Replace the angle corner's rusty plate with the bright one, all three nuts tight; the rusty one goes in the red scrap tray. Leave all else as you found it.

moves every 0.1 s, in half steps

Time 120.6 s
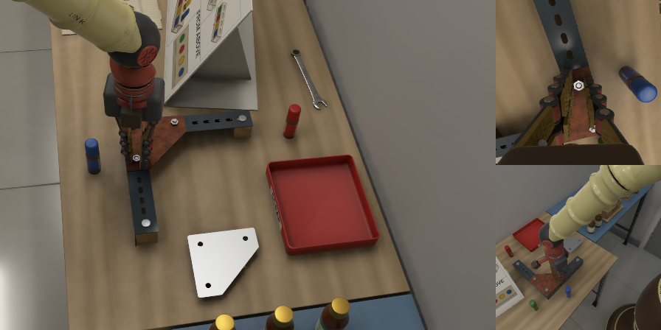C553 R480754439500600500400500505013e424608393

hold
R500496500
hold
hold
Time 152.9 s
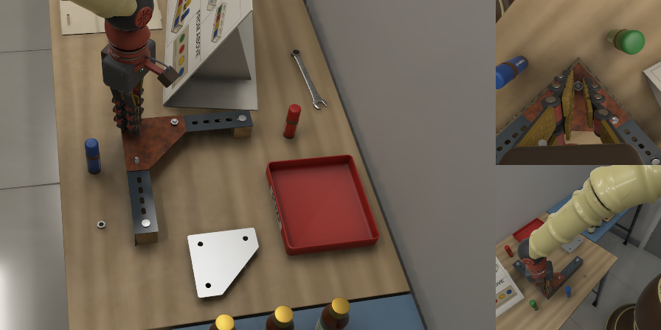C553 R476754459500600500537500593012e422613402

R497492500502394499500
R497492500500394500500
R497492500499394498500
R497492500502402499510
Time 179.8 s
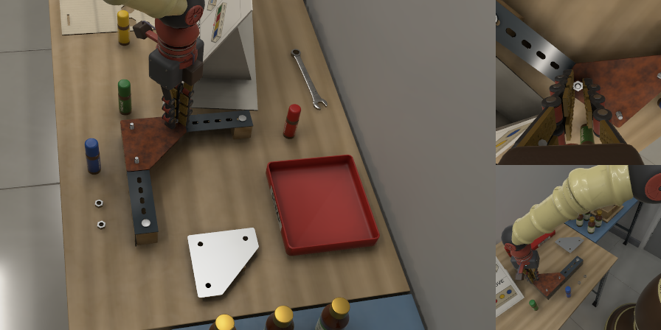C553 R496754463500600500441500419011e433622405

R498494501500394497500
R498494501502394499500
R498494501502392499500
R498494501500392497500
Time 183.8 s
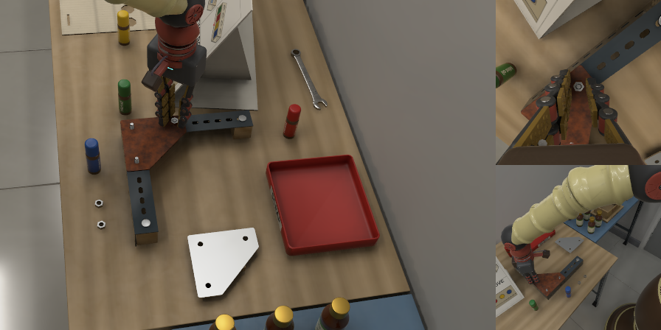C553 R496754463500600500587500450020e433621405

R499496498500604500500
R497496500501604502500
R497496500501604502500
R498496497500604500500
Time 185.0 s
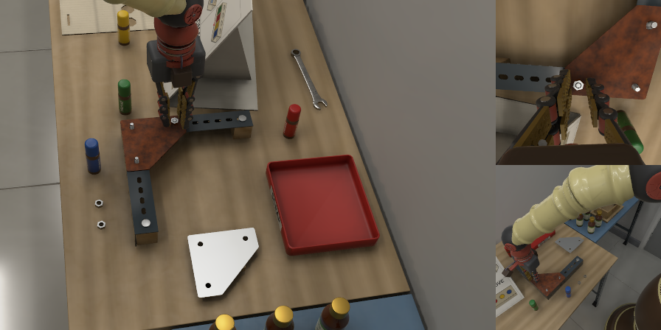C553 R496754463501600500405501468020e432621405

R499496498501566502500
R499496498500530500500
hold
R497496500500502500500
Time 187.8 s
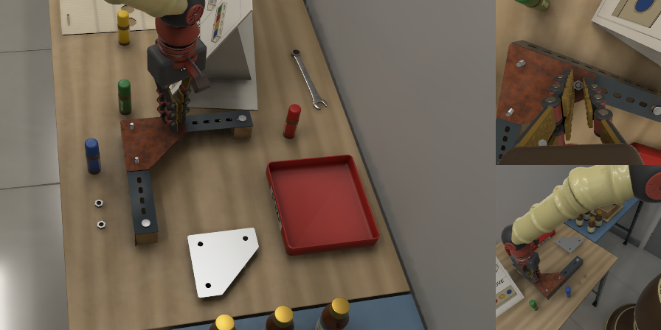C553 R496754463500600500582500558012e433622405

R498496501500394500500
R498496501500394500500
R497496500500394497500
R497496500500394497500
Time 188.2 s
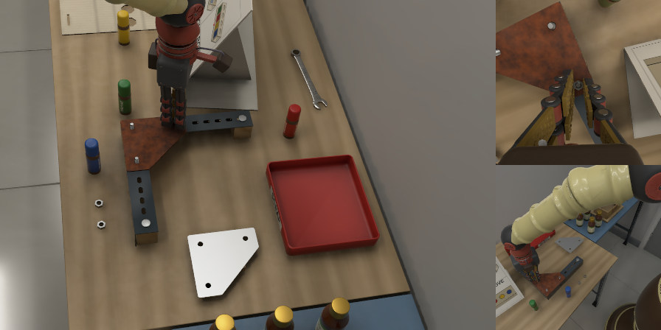C553 R496754463500600500505500600012e433622405

R497496500502394499500
R497496500500402500510
R497496500500438500507
hold
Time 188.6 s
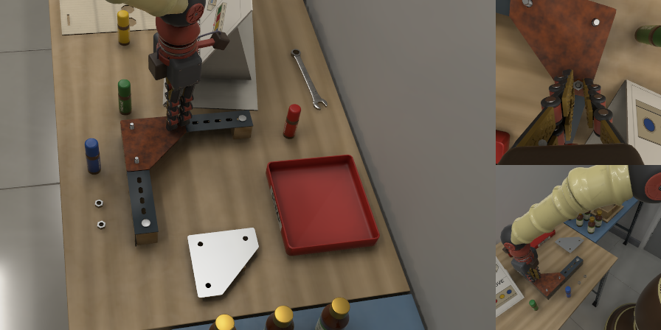C553 R496754463500600500450500587012e433622405

R497496500502498499500
hold
hold
R498496497500508500500
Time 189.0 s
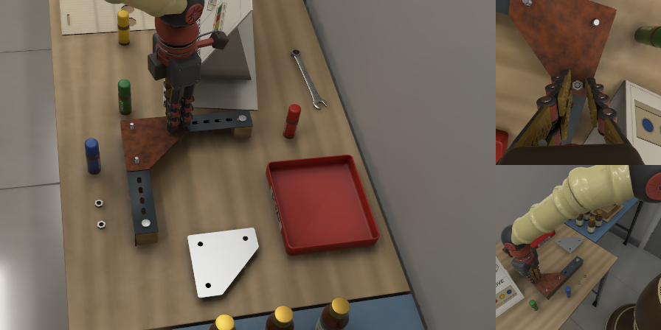C553 R496754463500600500450500587019e432622405

R498496497500544500500
R499496498500584500500
R497496500501602502500
R497496500501604502500
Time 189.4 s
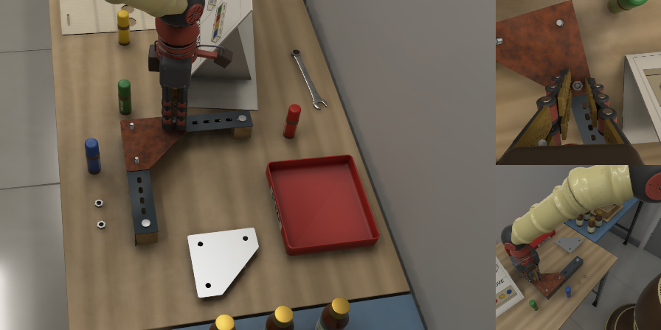C553 R496754463500600501510500600019e433622405

R498496497500604500500
R498496497500604500500
R497496500500606500500
R499496498500606500500
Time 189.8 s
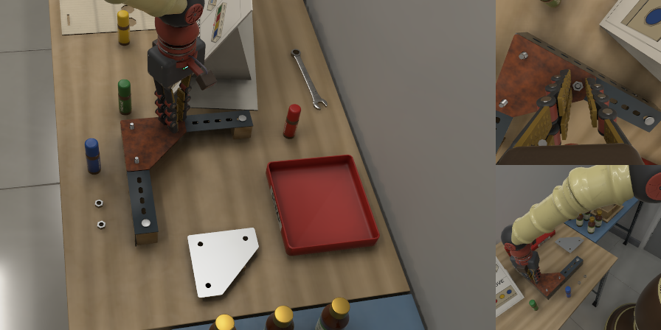C553 R496754463500600500578500562019e433622405

R499496498501604502500
R499496498501604502500
R497496500500604500500
R496496498500604500500
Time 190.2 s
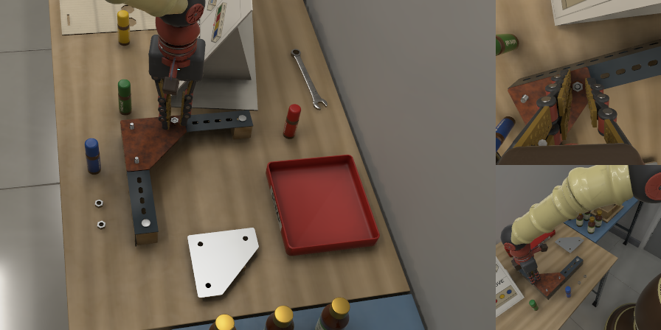C553 R496754463500600500599500488019e433622405

R496496498500606500500
R499496498501606502500
R499496498501604502500
R498496497500604500500
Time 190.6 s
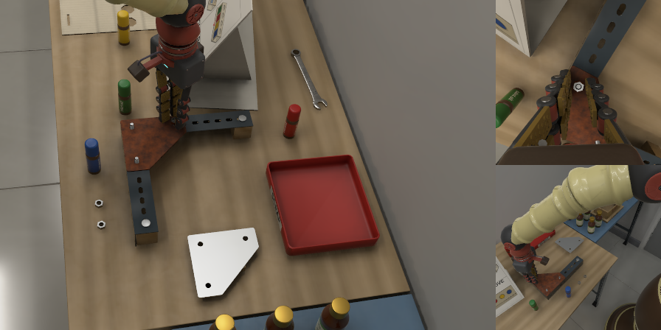C553 R496754463500600500561500420019e433622405

R496496498500604500500
R497496500500604500500
R499496498501606502500
R499496498503606500500
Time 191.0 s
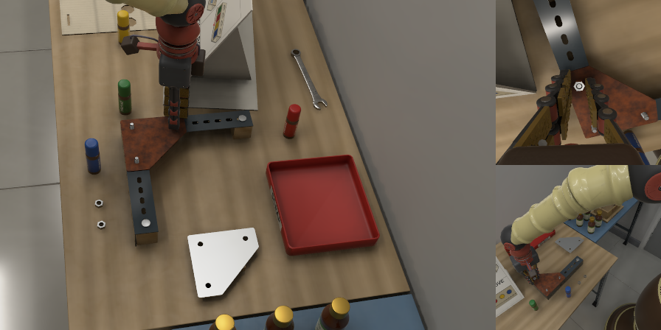C553 R496754463500600500485500401019e433622405

R498496497502604499500
R496496498500604500500
R497496500501604502500
R497496500501604502500
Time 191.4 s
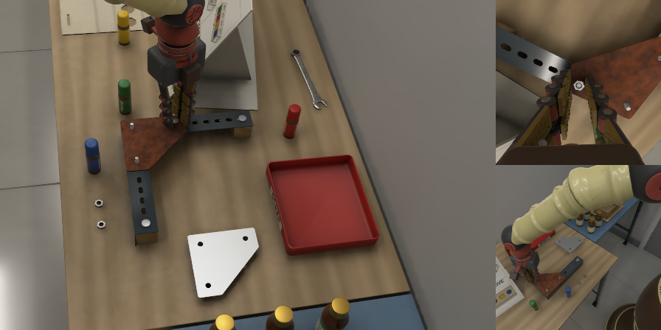C553 R496754463500600500425500433019e433622405

R499496498500606500500
R499496498500600500481
R496496498500566500500
R496496498500530500500
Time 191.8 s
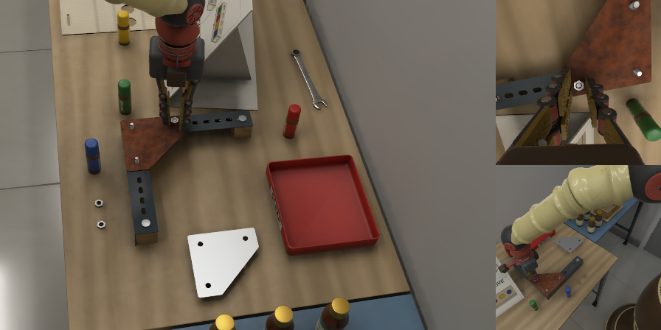C553 R496754463500600500400500497017e433622405

hold
R499496498502502499500
hold
R499496498500500500500
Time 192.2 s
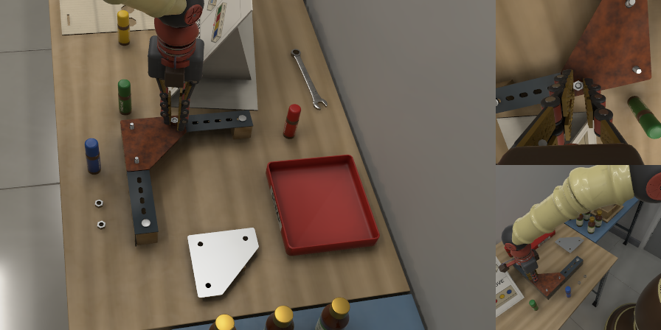C553 R496754463500600500400500500012e432622405

hold
hold
R499494498500456500500
R499494498500414500500
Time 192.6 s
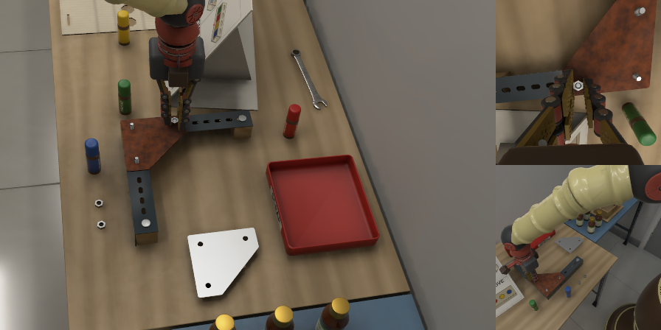C553 R496754463500600500401500486012e433622405

R499494498500400497500
R499494498500398497500
R499494498499398498500
R500494500499398498500
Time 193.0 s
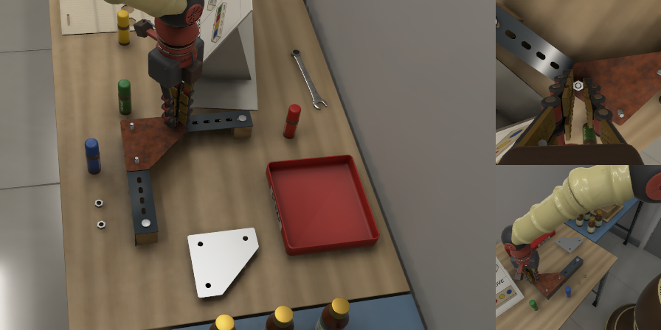C553 R496754463500600500438500421012e432622405

R500494500500398500500
R500494500502400499500
R500494500500400497500
R500494500500398497500
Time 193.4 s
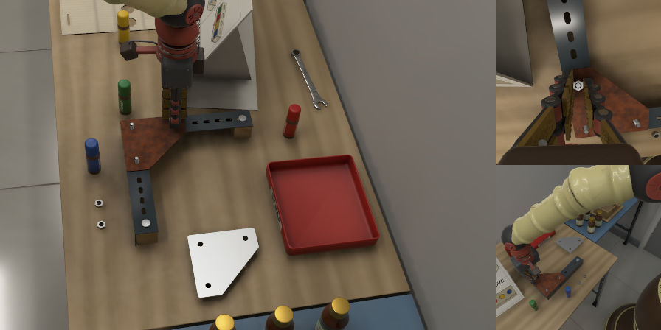C553 R496754463500600500520500402012e433622405

R500494500500398497500
R500494500500398497500
R500494500500398497500
R498494501499398498500
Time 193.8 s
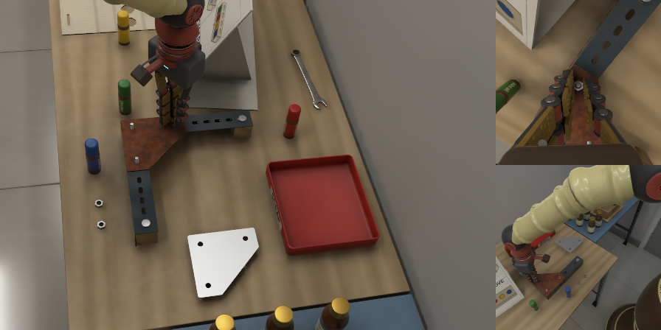C553 R496754463500600500583500444012e433622405

R498494501499398498500
R498494501502398499500
R498494501502400499500
R498494501500400497500
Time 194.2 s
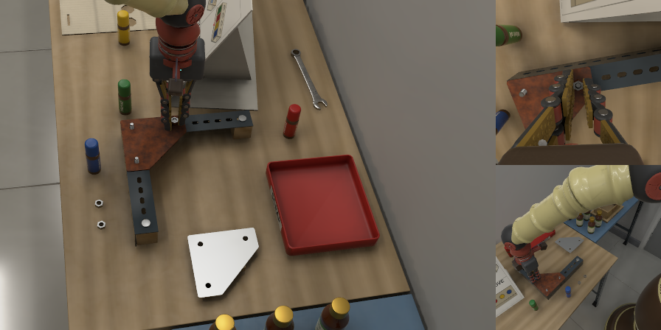C553 R496754463500600500600500508012e433622405

R498494501500398497500
R498494501500398497500
R498494501500398497500
R497494500502398499500
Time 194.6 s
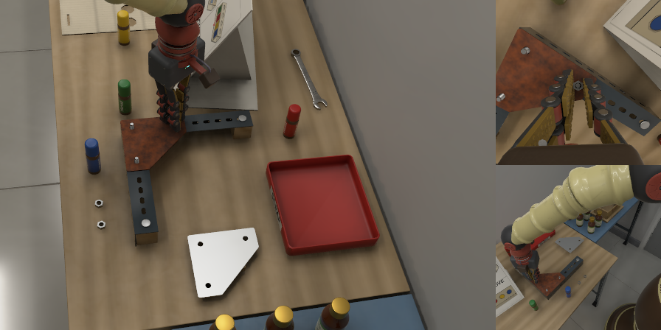C553 R496754463500600500566500575012e433622405

R497494500500398500500
R497494500499406498500
R497492500500442497500
R497490500502480499500
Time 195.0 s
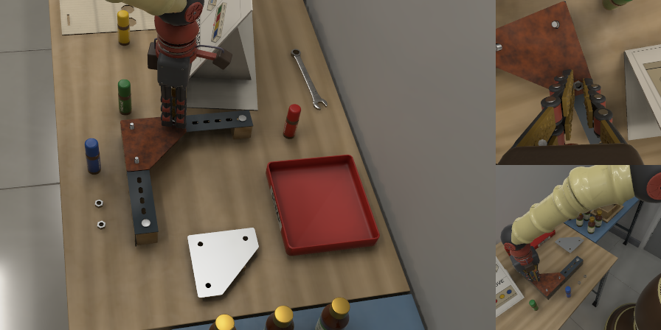C553 R496753463501600500507500600012e432621405

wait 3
R498496497
hold
hold
R498496497
hold
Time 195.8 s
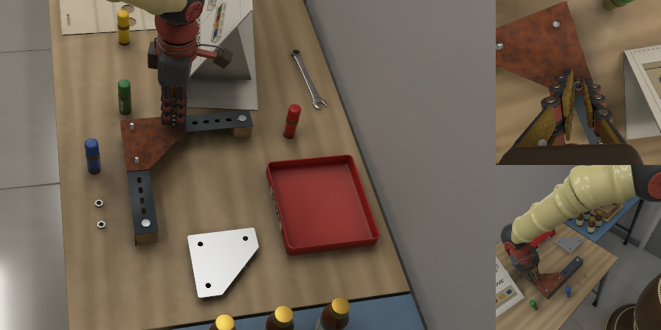C553 R496753463500600500507500600012e432621405

hold
hold
R496490498
R495482494500502500500
R489478479500518500500
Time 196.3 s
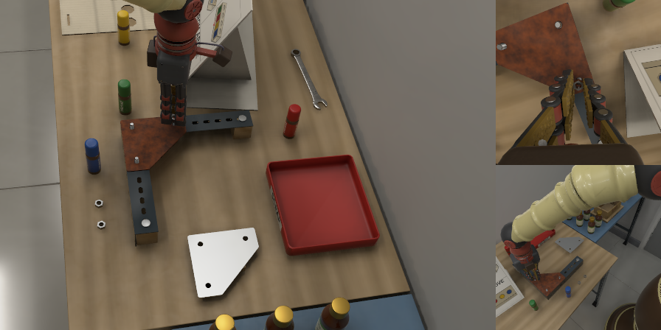C553 R495751462500600500509500600012e431620404

R480478457500536500500
R469484430500544500500
R461492406500546503500
R458496399500548503500
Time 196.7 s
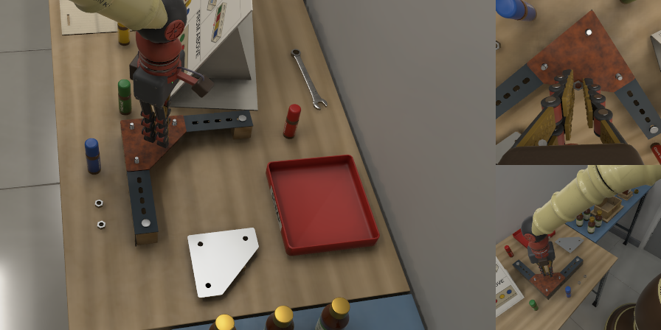C553 R489749446500600501542499591012e427612395

R458498399498550501500
R456498400498550501500
R456498400498550501500
R458496399498552501500
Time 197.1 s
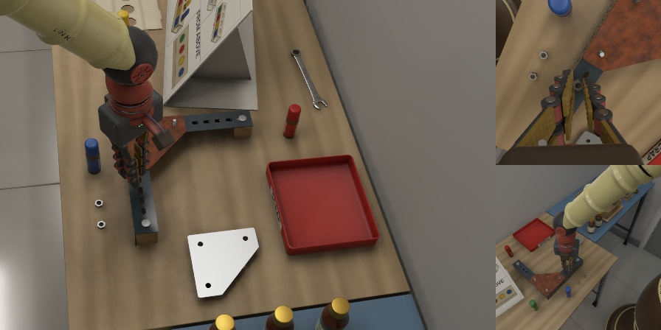C553 R480749424500600501573499568012e420603383

R458498399498552501500
R456498400498554501500
R460504405498554501500
R471536429498550501500
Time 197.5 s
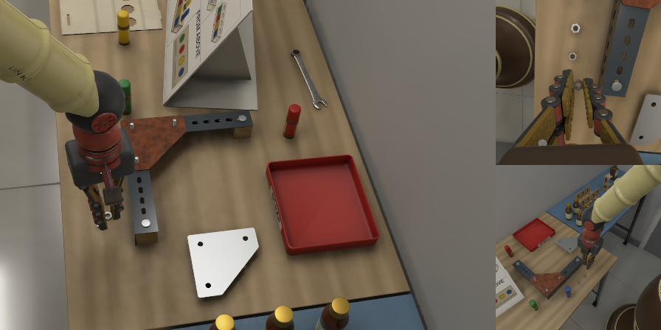C553 R471750403501600502594499534012e414598372

R483568458498546501500
R492572483497542500500
R498554497497536500500
R497530500500522500500
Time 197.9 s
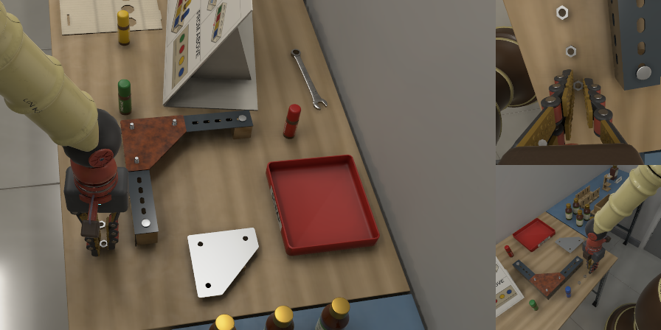C553 R470765400500600500600500505012e421604375

R495514496502508499510
R496504495
R499500498
hold
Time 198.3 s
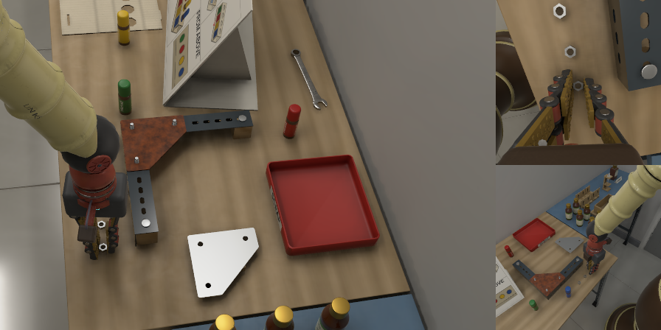C553 R470766400500600500600500503017e423606375

hold
hold
hold
hold
R496486498
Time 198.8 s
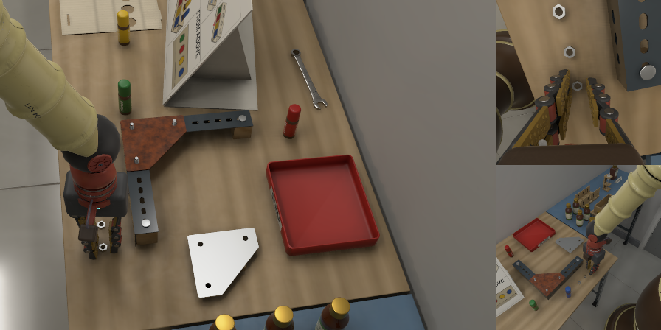C553 R470766400500600500600500503022e423606375

R496470498500502500540
R499452498500512500540
R499440498500520500540
R498426501500524500540
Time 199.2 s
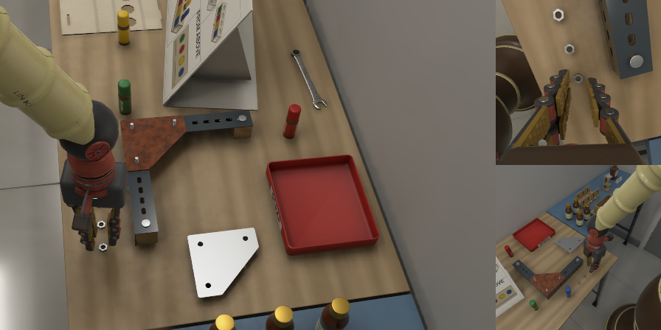C553 R470757400500600500600500495023e417601372

R499420508500524500540
R506438534500520500540
R514462560501514502540
R518484579500510503540
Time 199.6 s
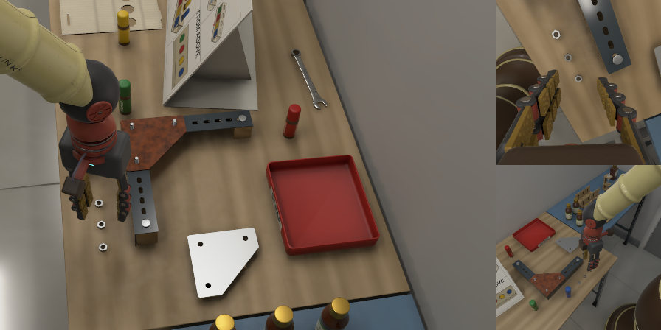C553 R471744407501600500598499480055e411596372

R519494584500510500540
R518496582502512499540
R517494581503514500540
R517496581503514500540
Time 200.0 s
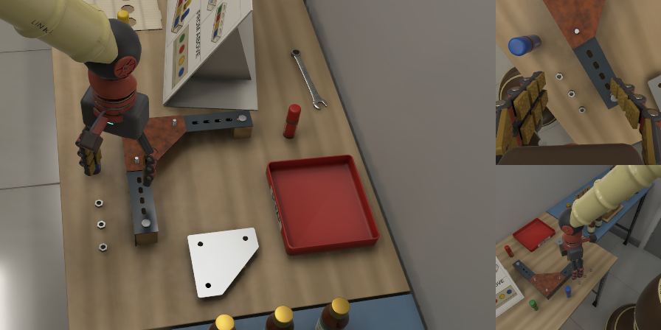C553 R476744425500600500596500471090e415600381

R518496582502512499500
R519496584502514499500
R518498582503516500500
R515504579503516500500
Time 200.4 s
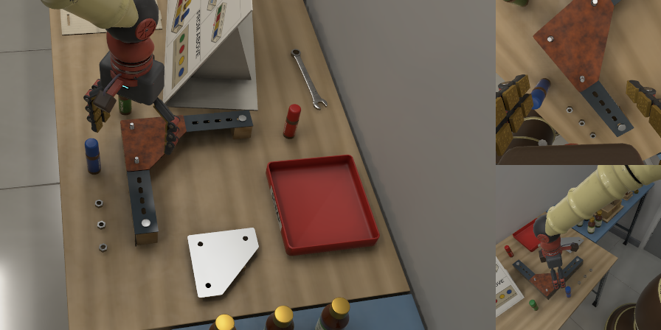C553 R480744442500600499593500462121e420606391

R515510572502516499500
R509524544502520499500
R502532516502522499500
R499522498
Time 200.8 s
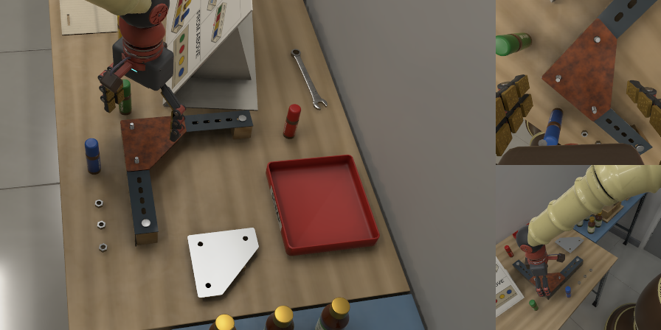C553 R483750455500600499585500447122e424612399

R498504497502504499500
hold
hold
hold
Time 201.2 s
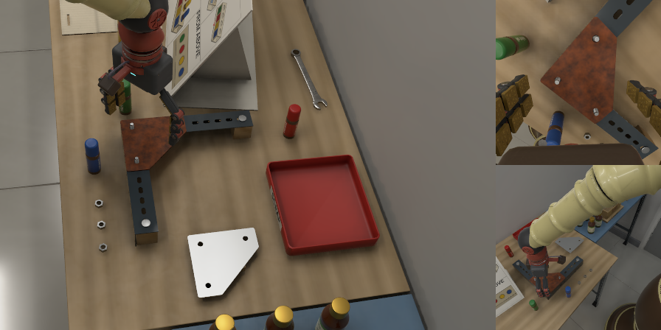C553 R482751455500600500584500446121e424612399

hold
R499496498
R500496500
hold
hold
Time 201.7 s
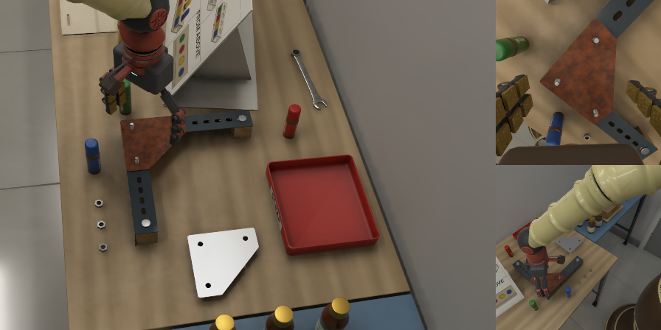C553 R483751455500600500584500446122e424612399

hold
R496508498
R496520495
R498524497
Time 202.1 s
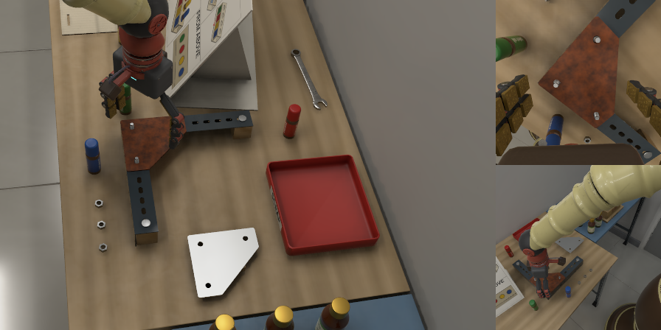C553 R483754454500600500584500446122e425614400

R499520498
R496516498
R496512498
R498510497
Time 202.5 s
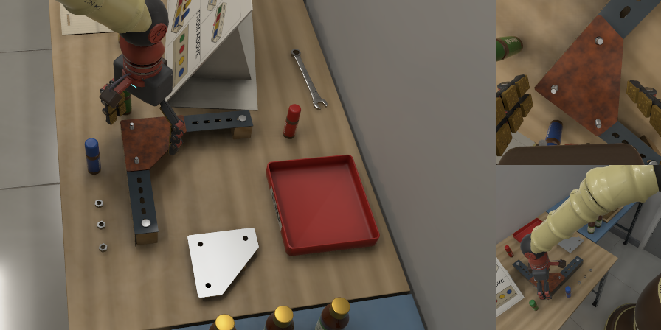C553 R482758455500600500584500446122e426616401

R499506498
R499502498
hold
R497496500503500500460
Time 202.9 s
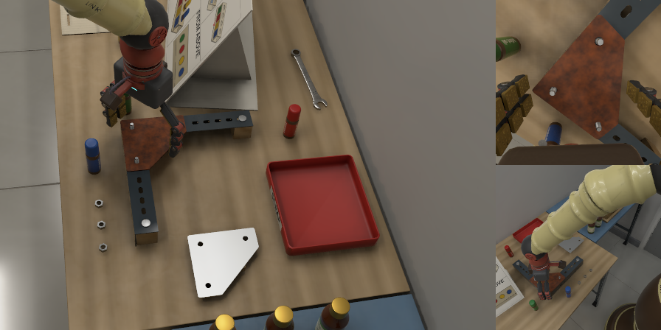C553 R483759455500600500584500446122e427617402

R497496500503500500460
R498496497500500500460
hold
R499496498500500500460
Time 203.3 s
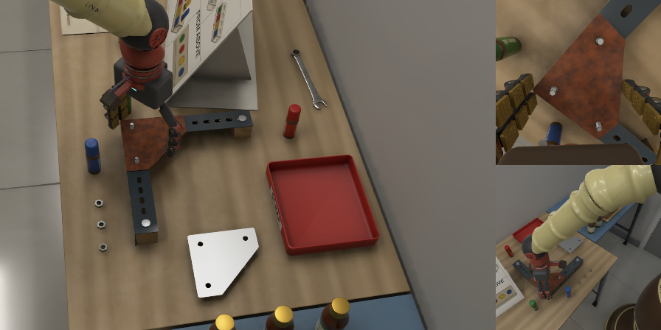C553 R482759455500600501584500446110e427617401

R499498498500500500460
R499498498500500500490
R498498497500500500490
R498498497500500500490
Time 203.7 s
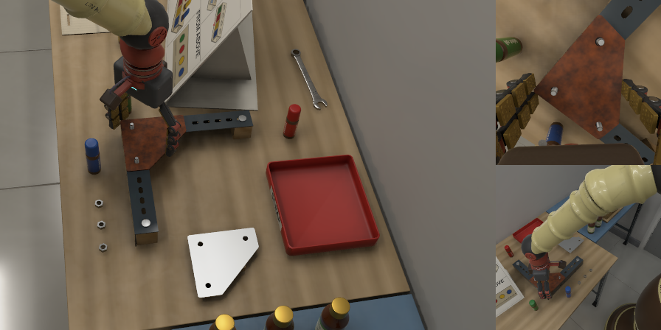C553 R482759455500600501584500446108e427617401

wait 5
R499496496
R499490496
R499484496
R499476496
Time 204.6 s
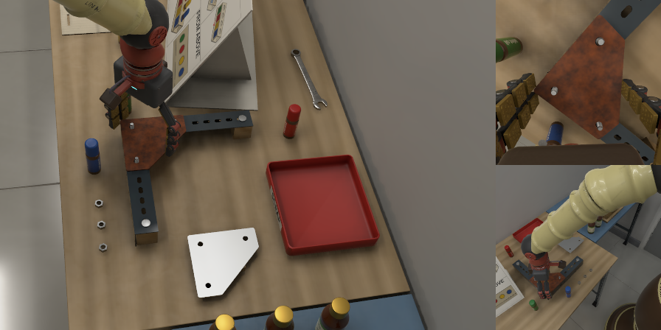C553 R482759455500600500584500445108e426616401

R498468497
R502466499
R514464495
R533466487500502500500
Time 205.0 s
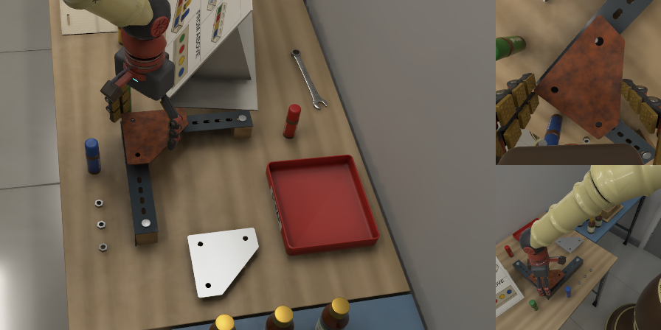C553 R483753454500600501584500446108e425613399

R561476478500508500500
R585490470499512498500
R596496467499512498500
R597496466500510497500
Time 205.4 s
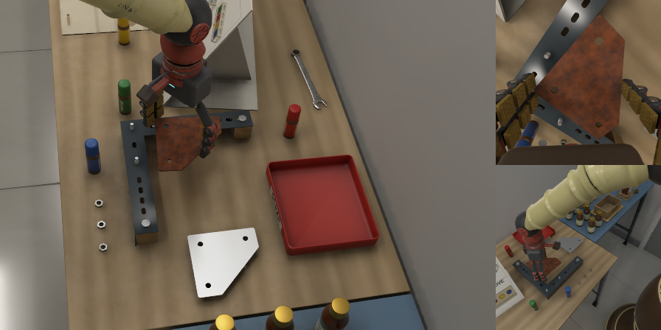C553 R501750448499600500580501440108e434617397

R596492467500510497500
R593494464500510497500
R594494465500510497500
R594494465500510497500
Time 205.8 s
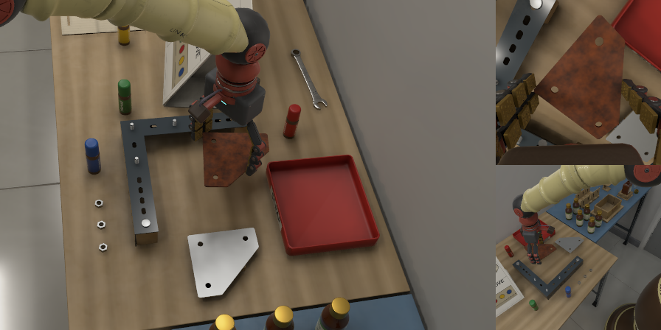C553 R523750441499600501575501434108e446625394

R596494467499510498500
R596496467499508498500
R594496465500508497500
R594494465500508497500
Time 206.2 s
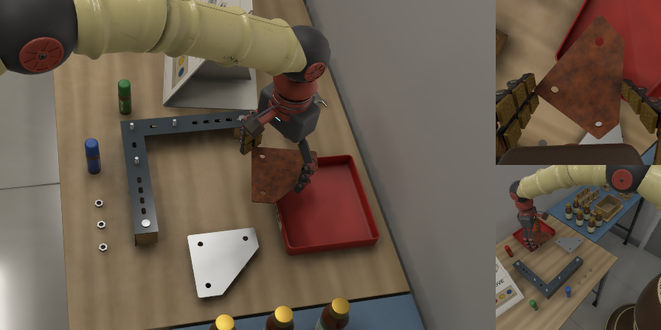C553 R545750434499600500570501429108e458637391

R593496466500506497500
R587504469500504497500
R555520480
R520530490
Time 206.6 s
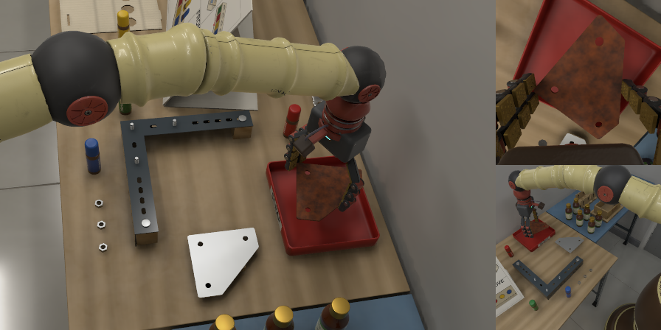C553 R563752428499600501568501427108e469654389

R500518497
R494500499
hold
R496496498
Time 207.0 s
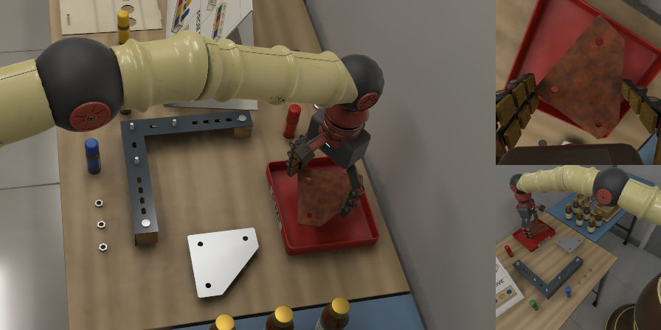C553 R563755428500600500568500427108e469655389

hold
hold
R492512496
R488530494
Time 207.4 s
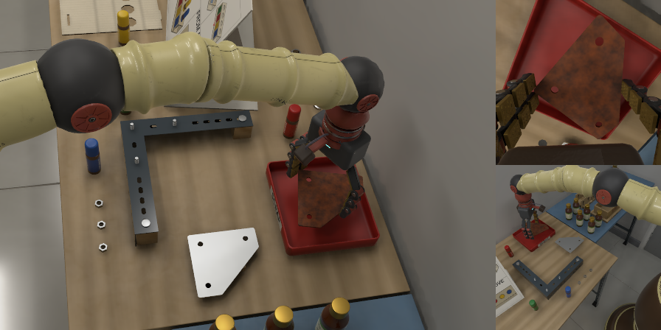C553 R563757428500600500568500427108e469656389

R491538495
R496532498
R496524498
R496514498
